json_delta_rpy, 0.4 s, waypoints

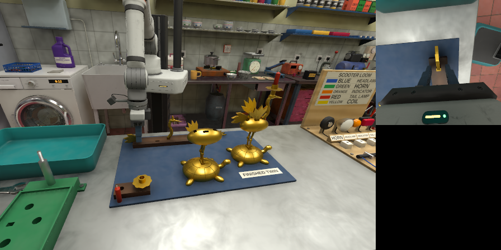R 546 104 47, 2 -3 -100, -95 -31 -1, 34. Camera 1118 340 408, -89 -7 -45, -11 99 5

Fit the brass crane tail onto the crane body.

{"arm": {"position": {"x": 0.0, "y": 0.0, "z": -2.0}, "rotation": {"roll": 0.6, "pitch": -0.5, "yaw": 0.0}, "grip": 0.00}}
